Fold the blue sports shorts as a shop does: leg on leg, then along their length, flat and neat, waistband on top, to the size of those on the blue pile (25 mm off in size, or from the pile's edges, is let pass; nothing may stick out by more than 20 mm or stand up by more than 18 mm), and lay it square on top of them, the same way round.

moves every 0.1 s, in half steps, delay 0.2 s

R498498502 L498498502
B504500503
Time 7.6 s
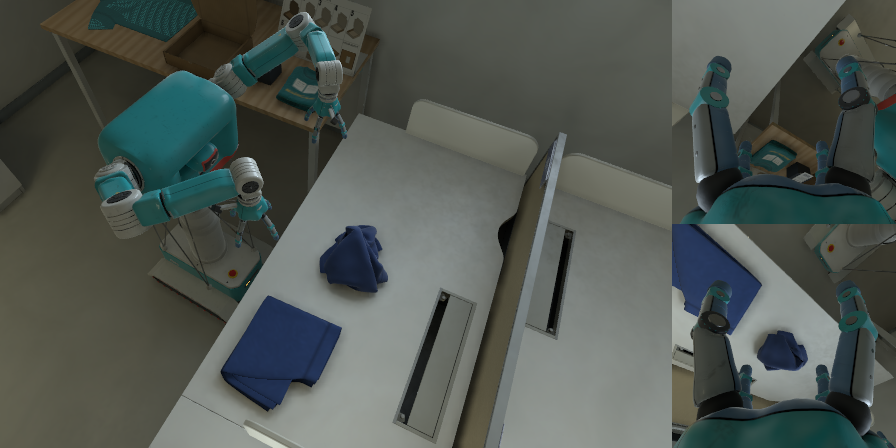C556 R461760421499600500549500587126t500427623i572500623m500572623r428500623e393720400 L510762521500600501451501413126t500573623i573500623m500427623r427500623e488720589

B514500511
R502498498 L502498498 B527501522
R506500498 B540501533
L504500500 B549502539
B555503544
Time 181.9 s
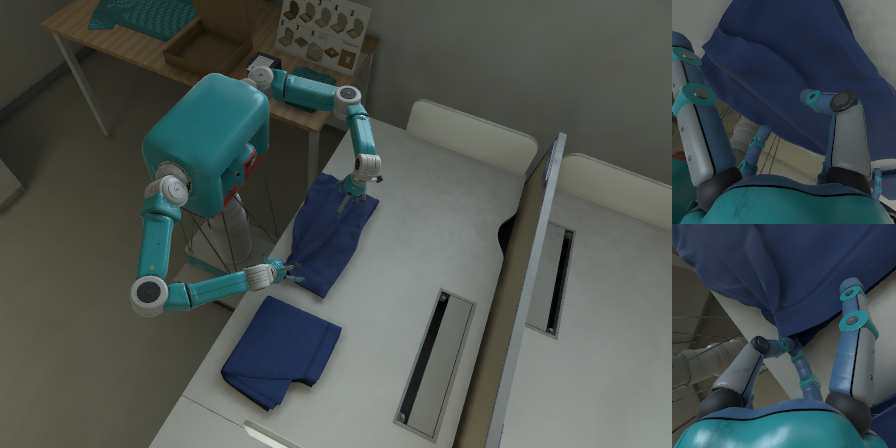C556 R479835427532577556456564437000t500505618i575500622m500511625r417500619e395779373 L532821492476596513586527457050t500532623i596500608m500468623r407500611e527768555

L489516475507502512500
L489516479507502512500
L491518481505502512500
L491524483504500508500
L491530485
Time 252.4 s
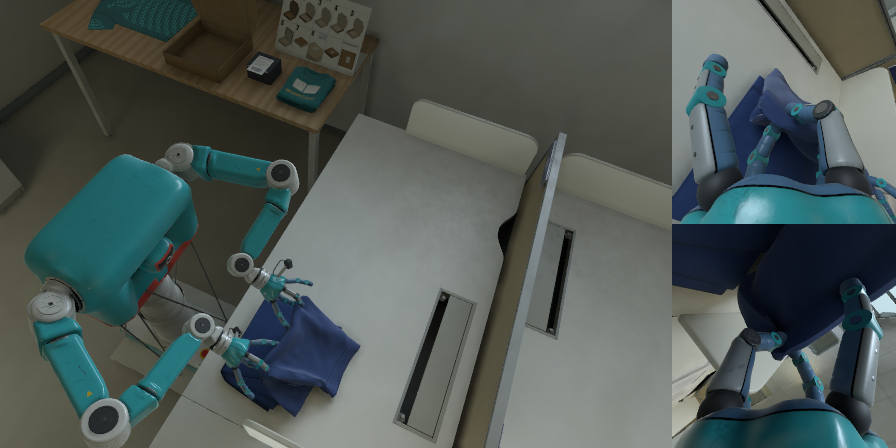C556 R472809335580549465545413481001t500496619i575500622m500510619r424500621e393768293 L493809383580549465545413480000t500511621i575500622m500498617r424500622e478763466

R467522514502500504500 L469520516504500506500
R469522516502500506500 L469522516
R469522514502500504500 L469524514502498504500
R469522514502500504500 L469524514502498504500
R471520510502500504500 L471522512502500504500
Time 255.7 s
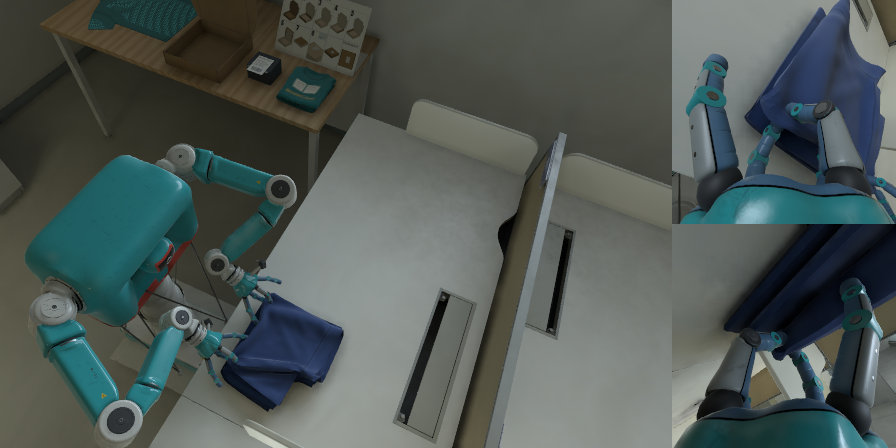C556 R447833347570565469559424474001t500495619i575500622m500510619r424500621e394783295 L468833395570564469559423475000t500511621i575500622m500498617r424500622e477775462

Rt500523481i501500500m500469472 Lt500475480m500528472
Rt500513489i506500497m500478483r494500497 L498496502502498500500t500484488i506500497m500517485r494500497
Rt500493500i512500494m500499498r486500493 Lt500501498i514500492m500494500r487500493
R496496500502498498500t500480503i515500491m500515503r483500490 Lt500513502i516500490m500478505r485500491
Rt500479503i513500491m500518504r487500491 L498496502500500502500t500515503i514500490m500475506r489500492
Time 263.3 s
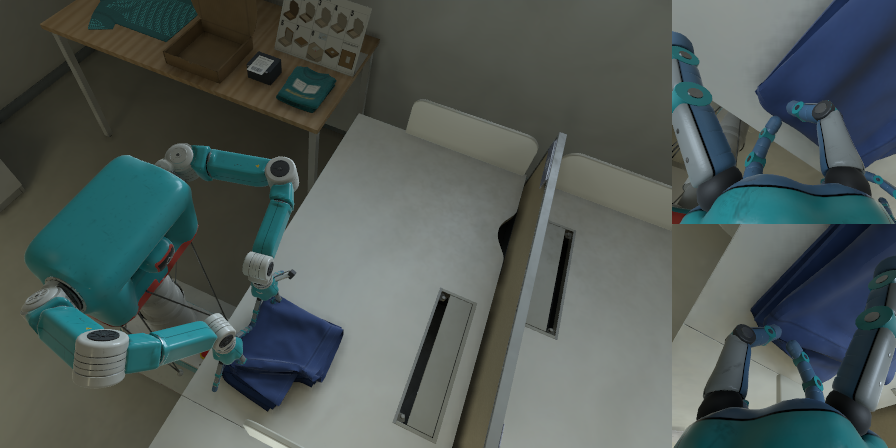C556 R448825346506600497592493460013t500487623i596500609m500513623r404500609e400724317 L469825394507600497592493461013t500513623i596500609m500487623r405500609e477760465

R498510502 L498508500r497500497
R498508502 L498510500
R498508502i501500500 L498508500r497500498
R500508500 L500508502r497500497
R500508500i502500498 L498508502r497500498
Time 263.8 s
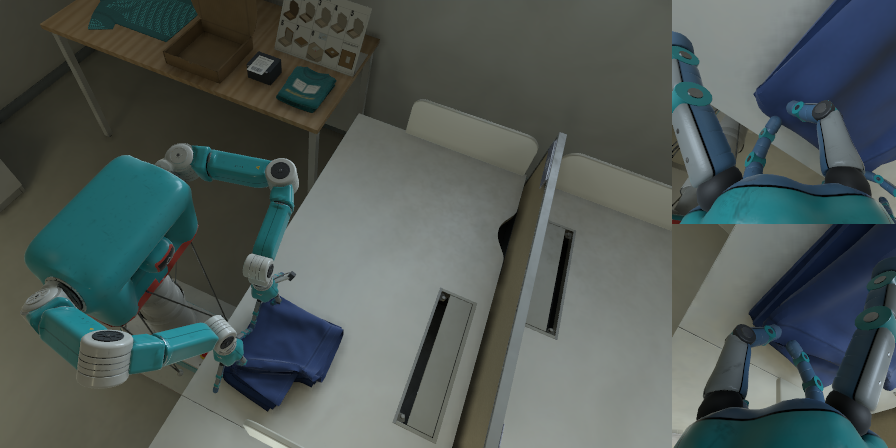C556 R448828346506600497592493460013t500487623i595500610m500513623r404500609e401725317 L469828394507600497592493461013t500513623i596500609m500487623r403500608e478761465

R498508502i504500496 L498508500r499500499
R498508502i503500497 L498510500r501500502
R498508500i502500498 L500510500r501500501
R500508500 L500510500r503500503
R498508500i504500497 L498508502r502500502
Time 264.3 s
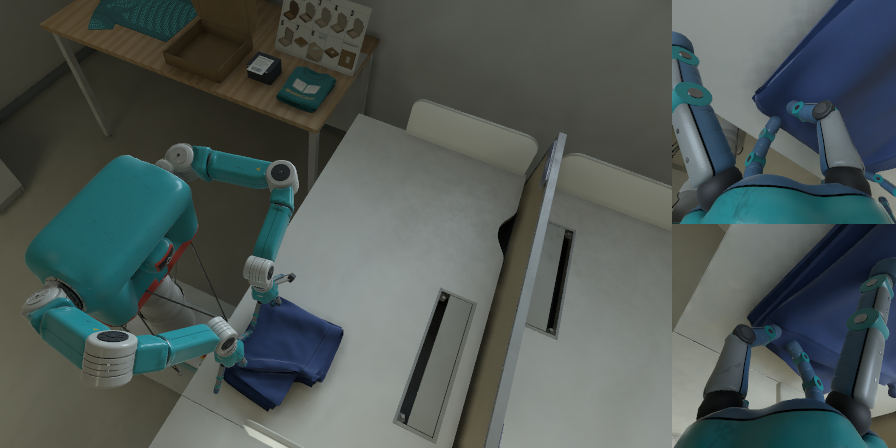C556 R448831346506600497591493460013t500487623i594500610m500513623r404500609e403727318 L469831394507600497592493461012t500513623i596500609m500487623r401500606e478763465

R498510500 L498510502t500500501
R498510500i502500498m500501500 L498510502m500499500
R500506502t500500501 L498508500r499500499
R500498500m500501501 L500498500
Rt500501500m500499500 Lm500497501
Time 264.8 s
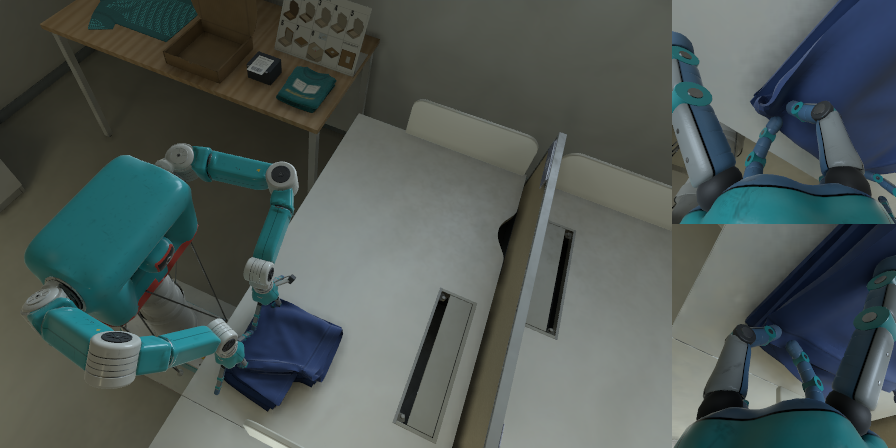C556 R448834346506600497591493460012t500487623i595500609m500512622r404500609e404728318 L469834393507600497592493461010t500513623i596500609m500489622r405500609e478764465

Rt500505497i499500501m500493497r501500501 Lm500497502r497500497
Rt500509495i495500504m500488494r504500503 Lr499500498
Rt500509495m500487493r506500505 L498498502
Rt500505497i495500504r505500504 Lr498500498
Rt500501500i495500504m500497499r505500504 Lm500497501r498500498
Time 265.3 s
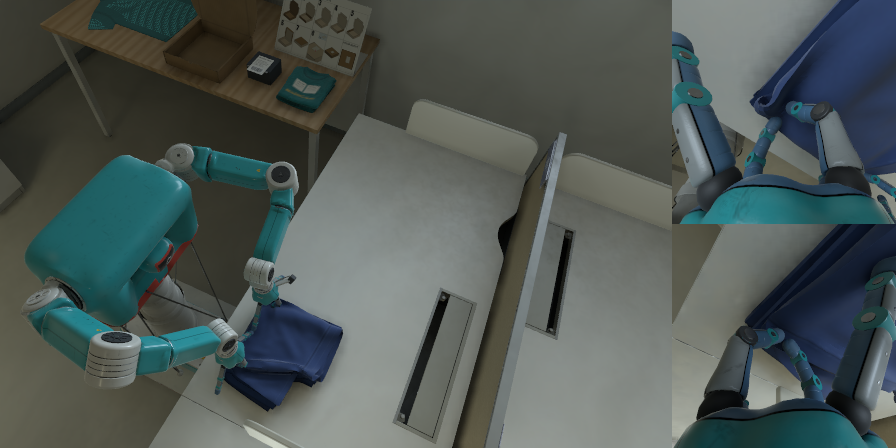C556 R448834346506600497592493460000t500494619i593500611m500503618r408500612e404729318 L469833393507600497592493461011t500512623i596500609m500488623r406500610e478764465

Rt500500501i495500504m500501501r505500504 Lr498500498
R498500500t500499501i495500504m500502502r506500504 L498502502t500501500r498500498
R498504500t500499501i494500504m500503502r502500501 L500506502
R500506500t500498501i497500502m500503502r498500499 L500506500r498500498
R500506500i499500501m500503502r498500499 Lm500497502
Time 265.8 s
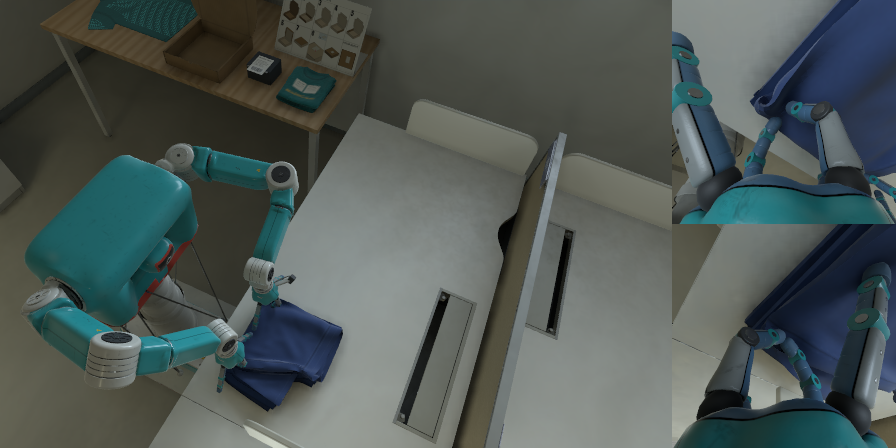C556 R448834346506600497591493460000t500493621i590500614m500504620r414500617e404729318 L469833393507600497592493461011t500512623i596500609m500487623r407500611e478764465

Rm500504502r498500499 L498506502502502500500t500502501
R498506500t500497502i501500499r497500497 L498508502r498500498
R500506500500500500500i504500497m500505503r495500496 Lm500496502
Rr495500496 L500508502t500502501
R500506500i505500496 Lm500495503r495500495
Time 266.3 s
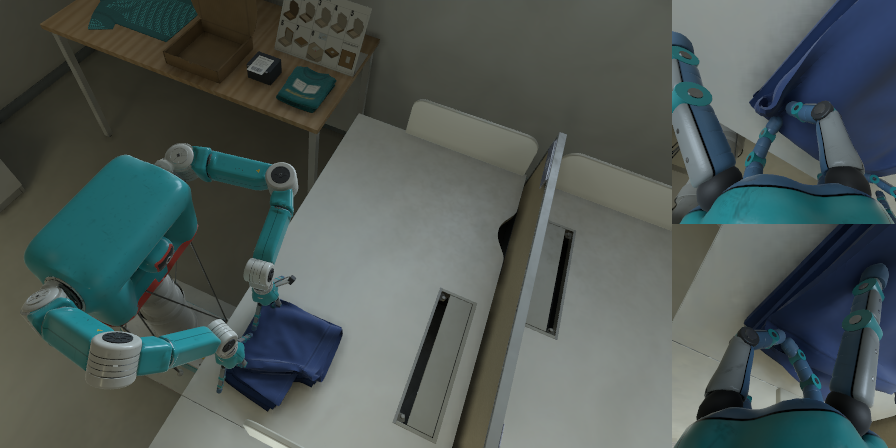C556 R448835346507600497591493460000t500493621i589500615m500505619r411500615e404729318 L469834393507600497591493460010t500512623i596500609m500488622r408500612e478765464

R500508500r496500496 Lr494500494
Ri502500498 Lr494500494
Lt500503502m500494503r496500497
L500510502r498500498
Ri502500498r496500497 Lr497500498
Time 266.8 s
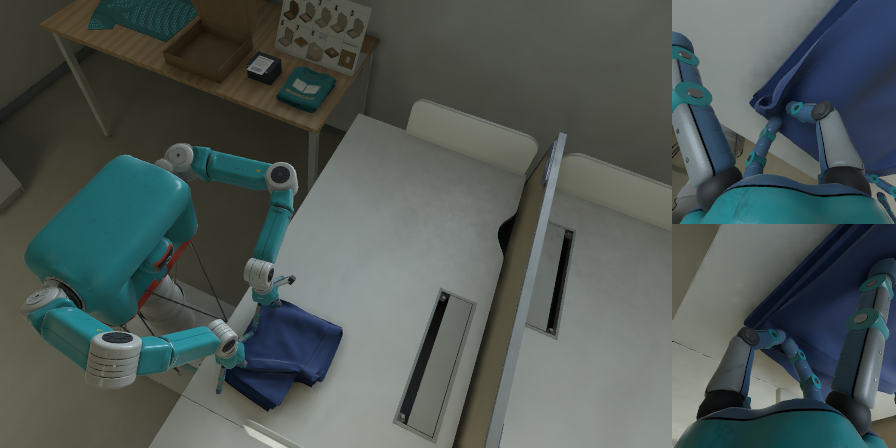C556 R448835346507600497591493460000t500493621i593500612m500505620r409500613e404729318 L469834393507600497591493460010t500512623i596500609m500488623r406500610e478765464

Lr499500499
Lm500493502
L500508502
R500502500 L500504502m500493503r499500499
R500494500 L498498502t500504501m500493503
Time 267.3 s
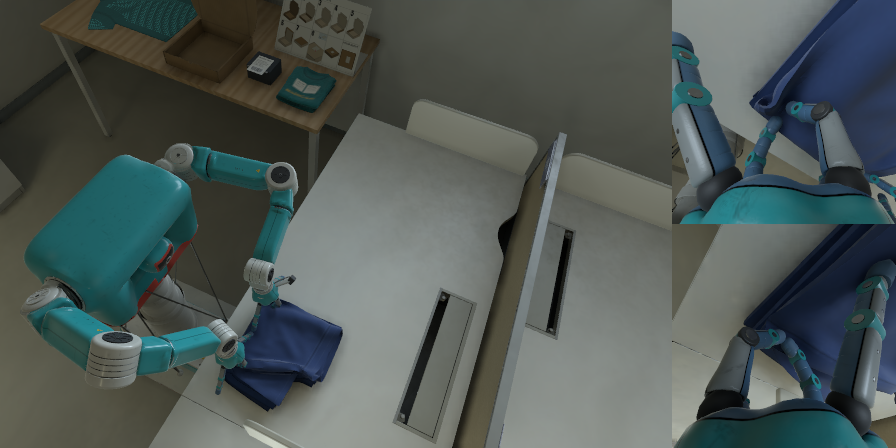C556 R448835346507600497591493460000t500493621i592500612m500505620r406500611e404729318 L469834393507600497591492460011t500512623i596500609m500488623r405500610e478765464

R498486500m500505503 L498488502r498500498
R498476502 L498478502
R498466502 L498468502t500502501
R498462502 L498464502t500499500
R498464502t500497501m500504501r498500498 L498464500500498500500t500498500m500503499
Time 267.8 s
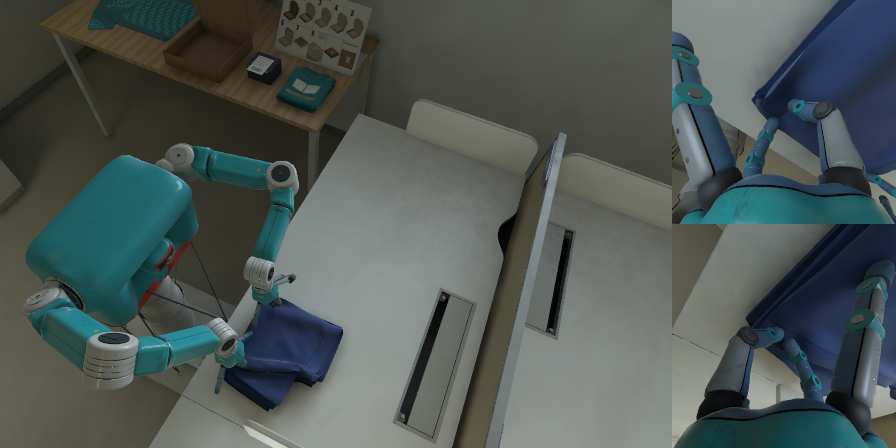C556 R448830346506600497591493460006t500490622i592500612m500509622r406500610e402727317 L469830394506600498591493460020t500516624i596500609m500482625r405500610e478762465

R498468502 L498468500t500498499m500505498
R500476500 L500478502t500498499m500505498
Rr497500497 L500490502
Rr497500497 L498496500
L498498500t500502500m500499500r497500497
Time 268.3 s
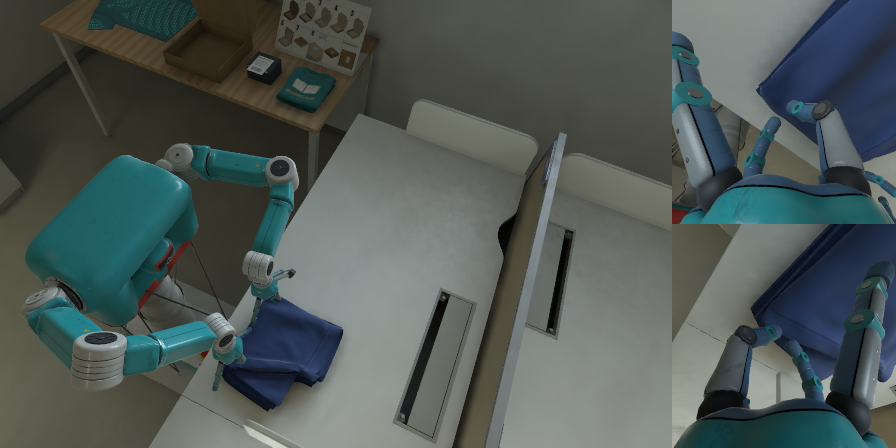C556 R448824346506600497591493460012t500487623i592500612m500513623r406500610e399724316 L469824394506600498592493461013t500513623i596500609m500486624r405500610e477759466

Li488500509r505500504
Li482500512r512500509
Li482500511r511500508
R498496500 Li481500509r519500511
Li480500508r519500509
Li480500506r520500508
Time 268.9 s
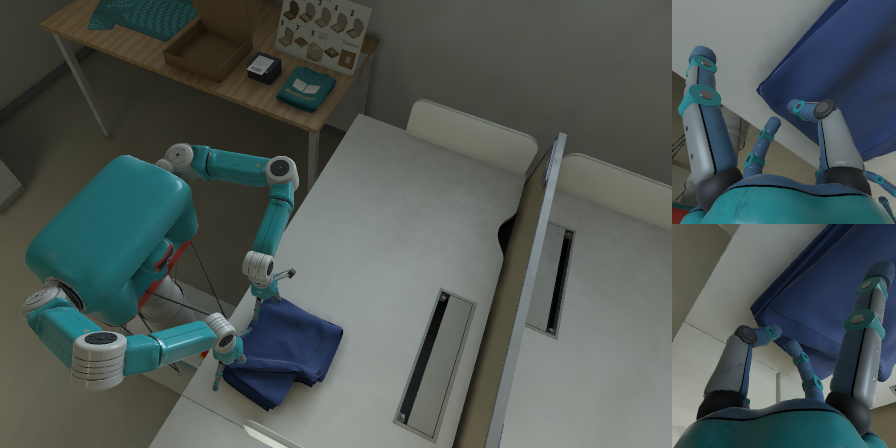C556 R448824346506600497591493460012t500487623i592500612m500513623r406500610e399724316 L469824394506600498592493461016t500515623i579500620m500485624r418500619e477759465

Li479500505r521500506
Li479500503r521500505
Li479500501
Li479500500r508500501
Li480500498r506500500
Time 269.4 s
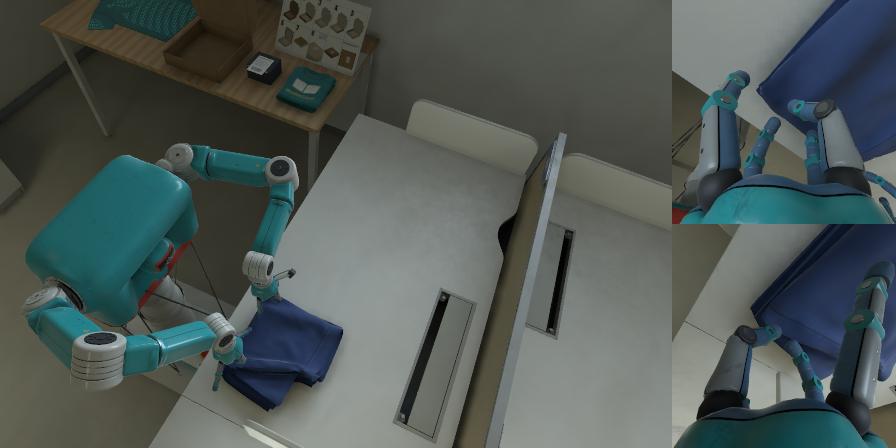C556 R448823346506600497591493460012t500487623i592500612m500513623r406500610e399724316 L469824394506600498592493461016t500515623i548500628m500485624r452500632e477759465

Li480500496r505500500
Rt500498500i505500496m500502500r496500496 Li482500495r505500500
Ri496500503r504500503 Lr506500499
Ri493500505r511500509 Lr506500499
Ri487500509 Lr506500499
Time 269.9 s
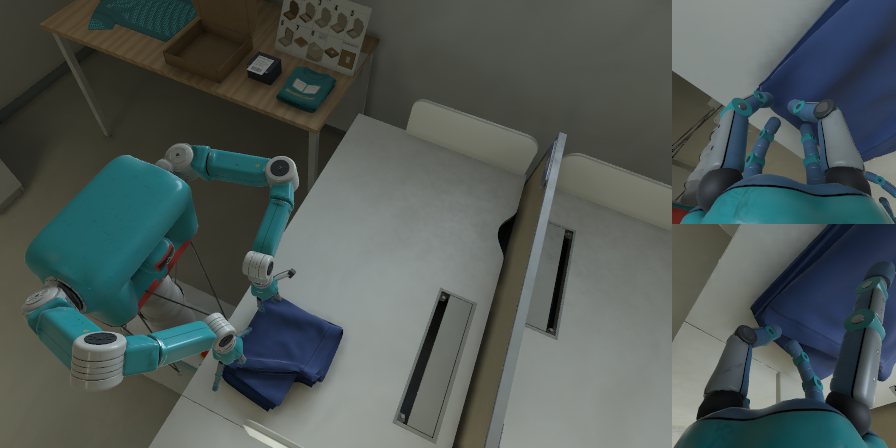C556 R448823346506600497591493460014t500486623i593500611m500514623r406500610e399724316 L469824394506600498592493461016t500515623i519500624m500485624r461500632e477759465

Ri481500511r519500511 Lr507500498
Ri481500509r519500510 Lr507500498
Ri480500508r520500508 Lr507500498
Ri479500506r521500507 Lr507500497
Ri479500504r521500505 Lr507500497
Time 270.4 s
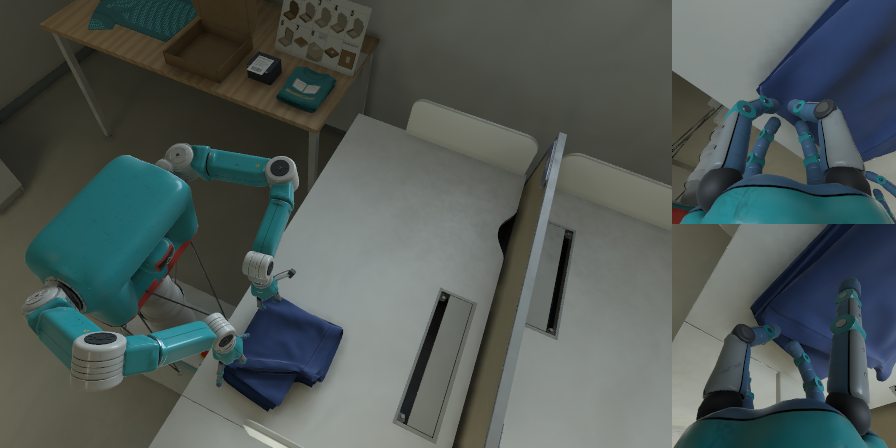C556 R448823346506600497591493460016t500485623i569500626m500515623r428500625e399724316 L469824394506600498592493461016t500515623i515500623m500485624r472500630e477759465

Ri479500503r521500503 Lr506500497
Ri479500501r521500502 Lr506500497
Ri482500500r521500500 Lr506500496
Ri487500499r517500499 Lr504500497
Ri492500498
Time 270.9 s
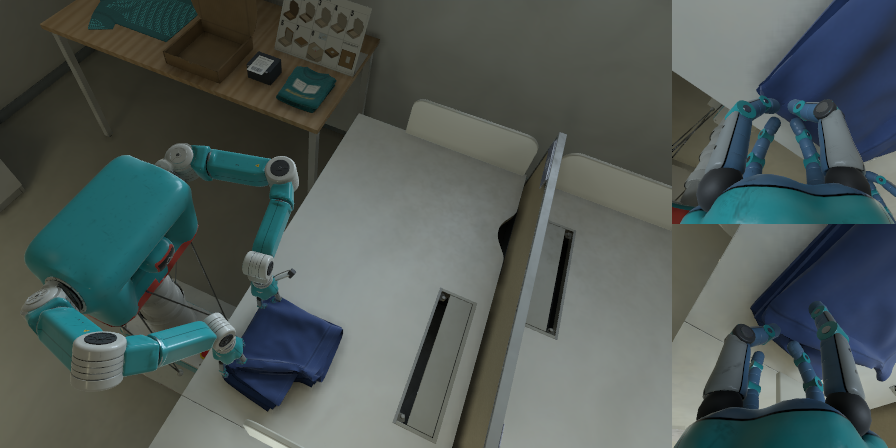C556 R448823346506600497591493460016t500485623i542500632m500515623r456500631e399724316 L469824394506600498592493461016t500515623i515500623m500485624r481500626e477759465

R502496500500498500500i494500498r508500498 L506494498498498500500
R510492501500494500500i494500498r506500498 L518490495498494498500
R518490499498490498500i494500497r505500498 L533486490496488496500
R524488497498486498500i494500497r505500497 L543482484494484496500
R532486496498482498500i494500497r505500497 L553480481492480496500
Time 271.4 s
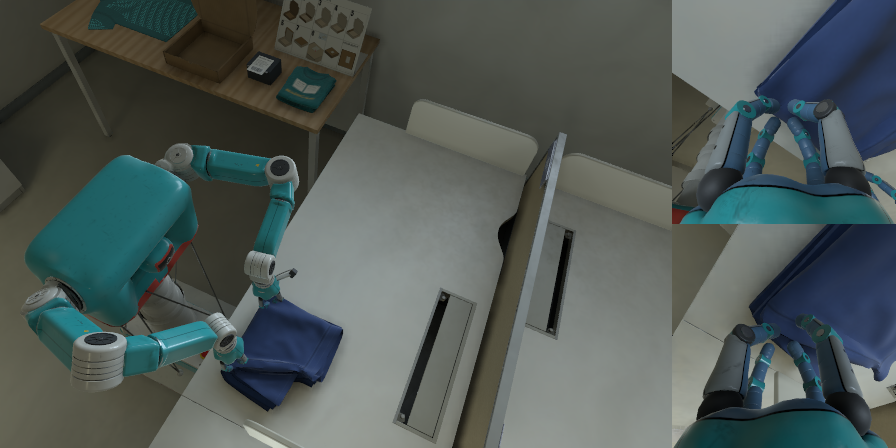C556 R450823346507600497593493463016t500485623i525500629m500515623r476500629e400724315 L472823393507600497593492464016t500515623i515500623m500485624r485500623e477759465

R536484496498480498500i494500497r505500497 L561482477492476494500
R538486496498480498500i495500497r505500497 L564484474492476494500
R536490498498480498500 L564486474492476494500
R538492498498480498500 L566490474492476494500
R538494498498480498500r501500499 L568492472490476495500
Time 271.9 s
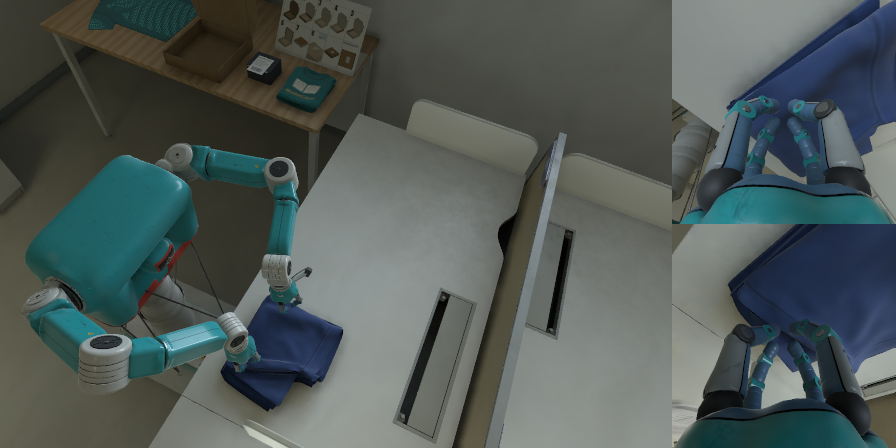C556 R460820345509600497598491480016t500485623i516500624m500515623r483500624e402728315 L488819386513599493598486484016t500515623i515500623m500485624r485500623e477758462

R540496498498480498500 L572496468490478495500
R542498498498480498500 L580500464490478495500
R542500500498480496500e523522517 L580500464490480497500
R540502498496482496500 L576502466490480497500
R536500500496482498500 L566502468490480495500
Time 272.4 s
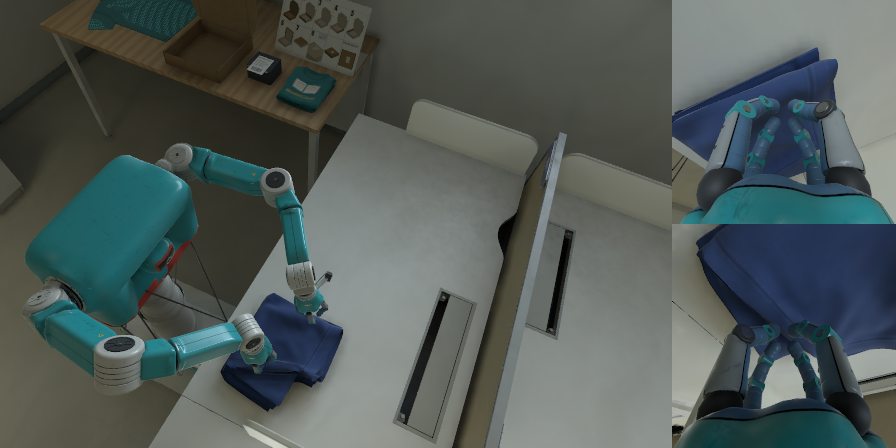C556 R472819344511599498599489499016t500485623i515500623m500515623r485500623e407735318 L509819377519597488598482508016t500515623i515500623m500485624r485500623e473762450

R528502500498482498500 L552504473490482495500
R520506499498484498500 L539508482492482496500
R510514501498488498500 L521518491494486498500
R502522502500492498500 L506526496496492498500
R500526500 L502532500498496498500
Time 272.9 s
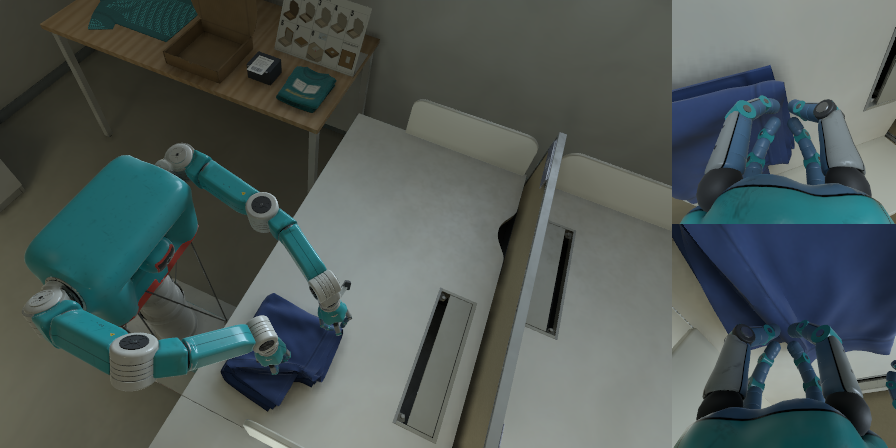C556 R480821344513599497598488515016t500485623i515500623m500515623r485500623e411739320 L524821371523596484595482525016t500515623i515500623m500485624r485500623e464766434

R498524500 L502528502
R498512500 L498514502
L498502500
hold
hold
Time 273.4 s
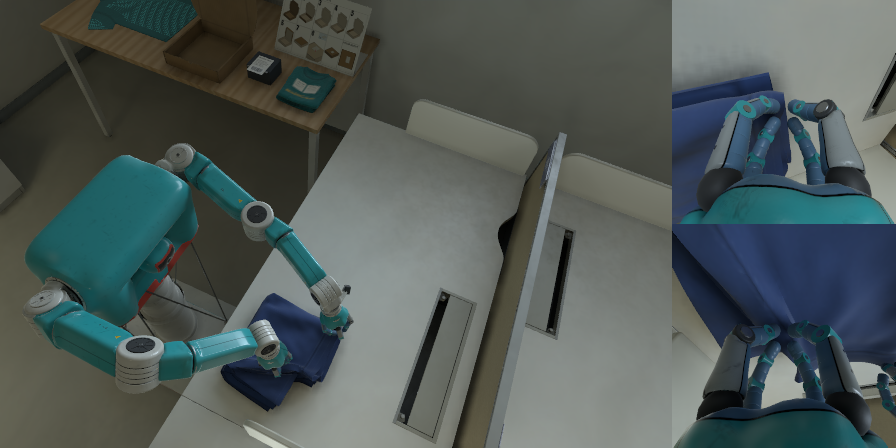C556 R480827344514599498597487518016t500485623i515500623m500515623r485500623e412743320 L525828370524596484594481529016t500515623i515500623m500485624r485500623e462770432

hold
R500498502
R498502502 L498500498498500496500
R498506500 L498506498494500492500
R500508500 L496510502494500492500
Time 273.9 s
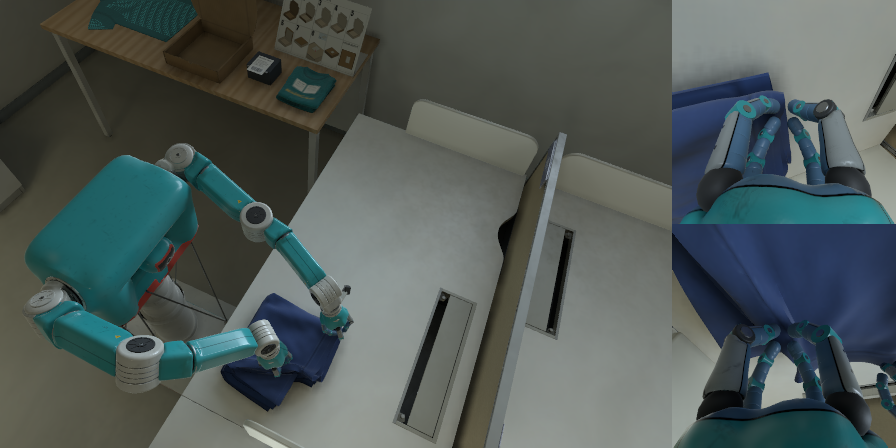C556 R480827344514599498597487518016t500485623i515500623m500515623r485500623e412744320 L525828370525595483594481529016t500515623i515500623m500485624r485500623e463771432

R500508502 L496510502494500494500
R498510502 L496508500494500494500
R498510500498498500500 L496508502496500494500
R498508500 L498508502
R498508500500500500500 L498508500
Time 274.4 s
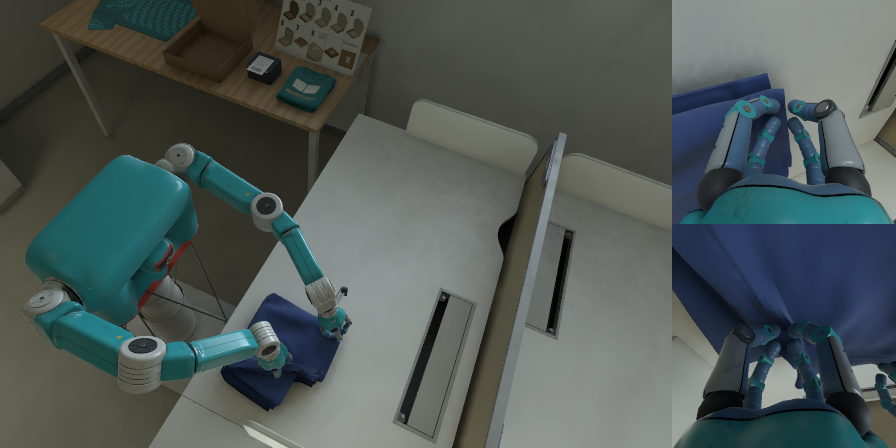C556 R480830344514599498597487518016t500485623i515500623m500515623r485500623e413745320 L525831370531593479592476530016t500515623i515500623m500485624r485500623e468771441

R498508502 L498508498
R500508502 L500508500
R500510500 L498508502
R498512500 L498508502
R500496500 L500496500
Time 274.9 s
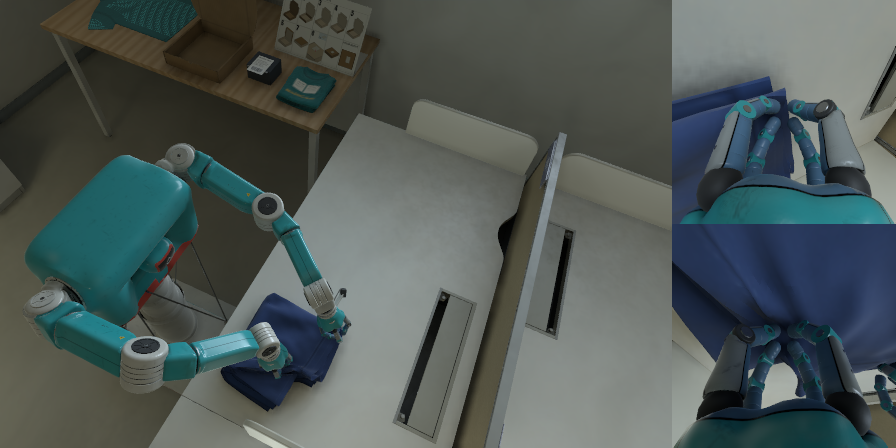C556 R480833344514599497597487519016t500486623i514500623m500515623r486500623e413747321 L525834370532592478592475530016t500515623i515500623m500485623r485500623e469773441

R500496500 Lm500499500
hold
hold
hold
hold
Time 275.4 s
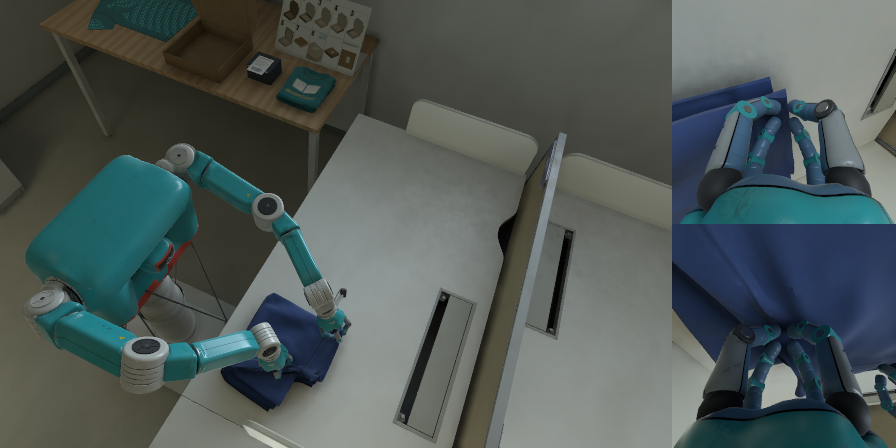C556 R480833344513599497597487519016t500486623i514500623m500515623r486500623e413747320 L525834370532592478592475530016t500515623i514500623m500486623r485500623e468773441

hold
R500502500 L500502500
R500504500 L500504500
L500504500
R500504500 L502506500
R500506500
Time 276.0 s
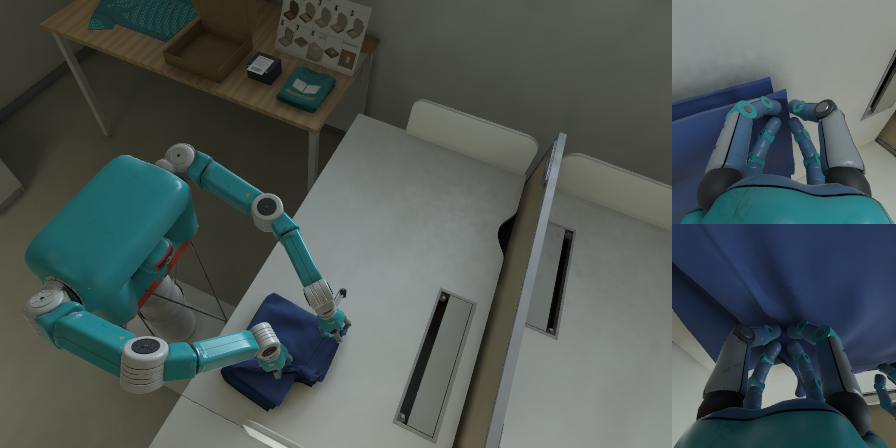C556 R480833344514599497597487519016t500486623i514500623m500515623r486500623e413747320 L525834370532592478592475530016t500515623i514500622m500486623r485500623e468773441

hold
R500506500 L500506500
hold
L502506500
R500508500 L502508500
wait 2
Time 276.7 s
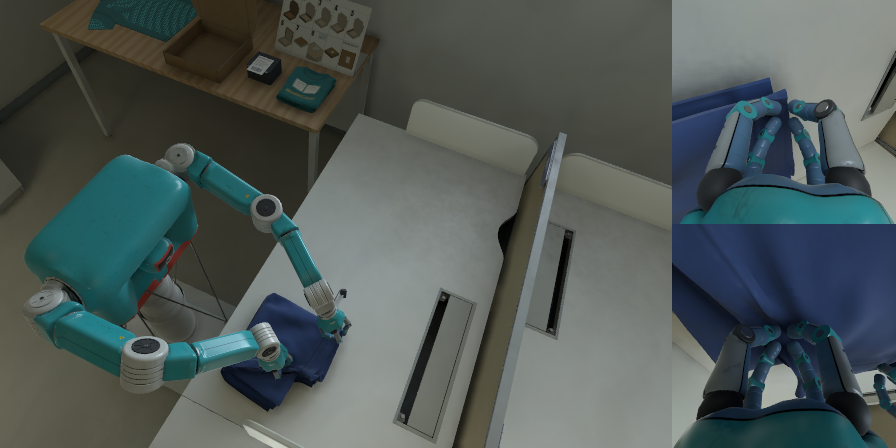C556 R480833344514599497597487519015t500486623i514500623m500515623r486500623e413748321 L525835369532592478592475530015t500515623i513500622m500486622r485500623e468774440

hold
R500506500
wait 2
R500494500 L500494500
R500480500 L500480500
R500466500 L500464500498500500500
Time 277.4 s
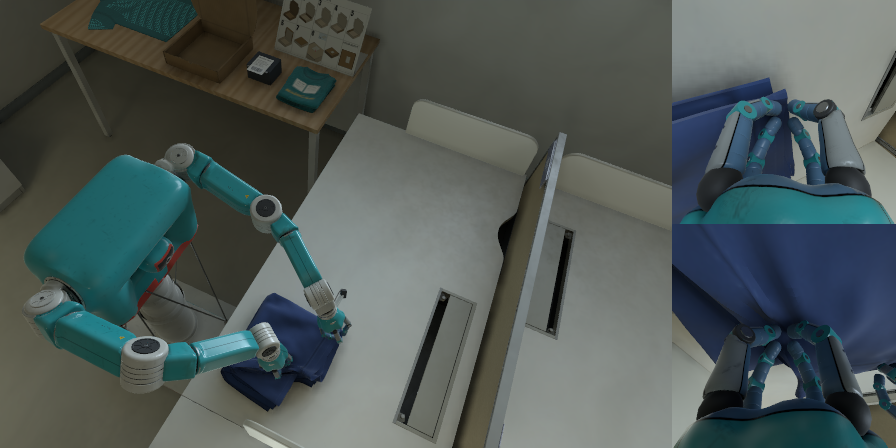C556 R480833344514599497597487519015t500486623i514500623m500515623r486500623e413748321 L525835369532592478592475530015t500515623i513500622m500487622r485500623e468774440

R500454500500500498500 L496452502498500500500
R506452496500500494500 L483454511504500504500
R517460491499500490500 L473464520507500510500
R531468484499500488500 L458472532509500515500
R531476486499500490500 L456480534507500512500
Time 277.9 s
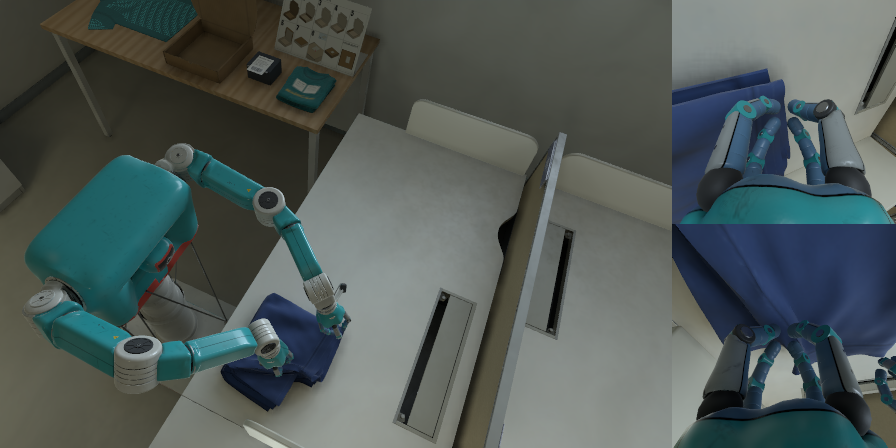C556 R482823343517598497597483519016t500485623i515500623m500515623r485500623e411742319 L522825371529594480593478529016t500515623i515500623m500485623r485500623e470767444

R514488493 L475490519
hold
hold
R506496498500500498500 L490496503
R514496497498500496500 L481496509502500502500
